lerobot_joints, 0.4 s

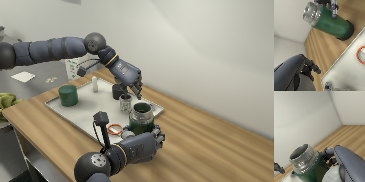R joints 25 27 -67 116 -31 -62 143, 509 19 104, 55 74 -39, 81 -58 4, 65, tips 21 9 125, 23 88 125, 5 88 125, -13 84 121, -28 84 109. L joints 48 45 -49 96 -110 57 132, 601 190 108, 40 10 -91, -24 97 0, 31, tips 15 -14 125, 15 -77 127, 6 -43 72, -10 -41 63, -22 -40 56. Torso joints 679. Base. Camera 207 -353 533, 52 68 -52, 80 -60 2
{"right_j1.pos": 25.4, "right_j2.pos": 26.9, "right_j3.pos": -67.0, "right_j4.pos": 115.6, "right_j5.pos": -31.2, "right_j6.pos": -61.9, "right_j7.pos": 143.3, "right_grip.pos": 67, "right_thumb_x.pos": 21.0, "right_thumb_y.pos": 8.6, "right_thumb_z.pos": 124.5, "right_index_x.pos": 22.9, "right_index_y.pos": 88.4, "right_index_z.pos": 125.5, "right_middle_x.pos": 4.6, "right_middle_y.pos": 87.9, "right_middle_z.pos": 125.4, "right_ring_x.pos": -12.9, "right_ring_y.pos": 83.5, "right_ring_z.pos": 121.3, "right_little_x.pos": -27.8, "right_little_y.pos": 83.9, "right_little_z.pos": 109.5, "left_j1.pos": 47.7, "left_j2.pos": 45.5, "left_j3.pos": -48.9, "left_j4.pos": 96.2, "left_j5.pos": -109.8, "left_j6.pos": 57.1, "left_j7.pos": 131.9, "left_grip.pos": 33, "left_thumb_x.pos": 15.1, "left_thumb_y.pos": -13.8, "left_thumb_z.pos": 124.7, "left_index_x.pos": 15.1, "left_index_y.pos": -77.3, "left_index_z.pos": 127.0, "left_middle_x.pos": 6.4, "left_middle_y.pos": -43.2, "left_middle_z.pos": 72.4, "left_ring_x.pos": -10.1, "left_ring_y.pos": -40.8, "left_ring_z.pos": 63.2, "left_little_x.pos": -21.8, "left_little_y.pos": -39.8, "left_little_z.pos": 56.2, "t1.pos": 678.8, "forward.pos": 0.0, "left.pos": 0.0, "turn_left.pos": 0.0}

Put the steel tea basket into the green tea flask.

{"right_j1.pos": 25.4, "right_j2.pos": 26.8, "right_j3.pos": -67.1, "right_j4.pos": 114.8, "right_j5.pos": -30.6, "right_j6.pos": -61.8, "right_j7.pos": 143.3, "right_grip.pos": 52, "right_thumb_x.pos": 18.7, "right_thumb_y.pos": 61.7, "right_thumb_z.pos": 107.5, "right_index_x.pos": 21.2, "right_index_y.pos": 58.5, "right_index_z.pos": 121.4, "right_middle_x.pos": 4.7, "right_middle_y.pos": 70.2, "right_middle_z.pos": 122.3, "right_ring_x.pos": -12.7, "right_ring_y.pos": 76.5, "right_ring_z.pos": 120.7, "right_little_x.pos": -27.8, "right_little_y.pos": 84.3, "right_little_z.pos": 109.5, "left_j1.pos": 47.8, "left_j2.pos": 48.8, "left_j3.pos": -46.9, "left_j4.pos": 96.6, "left_j5.pos": -106.2, "left_j6.pos": 58.2, "left_j7.pos": 129.5, "left_grip.pos": 46, "left_thumb_x.pos": 15.3, "left_thumb_y.pos": -6.1, "left_thumb_z.pos": 124.3, "left_index_x.pos": 15.1, "left_index_y.pos": -87.3, "left_index_z.pos": 125.0, "left_middle_x.pos": 6.4, "left_middle_y.pos": -43.2, "left_middle_z.pos": 74.4, "left_ring_x.pos": -10.1, "left_ring_y.pos": -40.8, "left_ring_z.pos": 65.2, "left_little_x.pos": -20.7, "left_little_y.pos": -38.8, "left_little_z.pos": 59.2, "t1.pos": 678.5, "forward.pos": 0.0, "left.pos": 0.0, "turn_left.pos": 0.0}
